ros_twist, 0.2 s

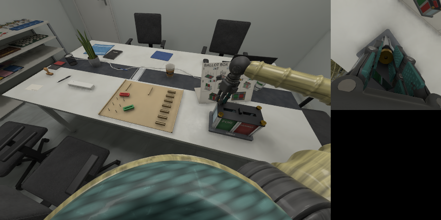R 533 -490 172, 1 0 -100, 9 -100 0, 24. Base. Head -15 51. Camera 124 -21 709, 61 -16 -78, -26 -97 0

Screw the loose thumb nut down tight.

twist: {linear: {x: 0.000, y: 0.000, z: 0.000}, angular: {x: -0.01, y: -0.02, z: -1.57}}
gripper: {position: 0.000}
cmd_vel: {linear: {x: 0.000, y: 0.000}, angular: {z: 0.00}}
head: {pan: 0.00, tilt: 0.00}
